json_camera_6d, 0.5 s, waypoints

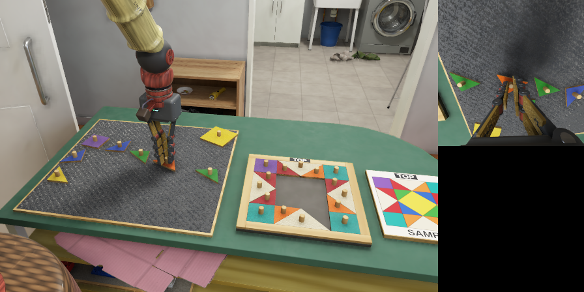R -142 26 943, 1 84 55, -95 -16 26, 10. Camera 1430, -1 -84 -55
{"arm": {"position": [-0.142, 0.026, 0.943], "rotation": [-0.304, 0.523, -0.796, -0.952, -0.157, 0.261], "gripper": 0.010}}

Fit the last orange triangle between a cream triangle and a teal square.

{"arm": {"position": [-0.096, 0.004, 0.897], "rotation": [-0.346, 0.513, -0.786, -0.938, -0.184, 0.293], "gripper": 0.007}}
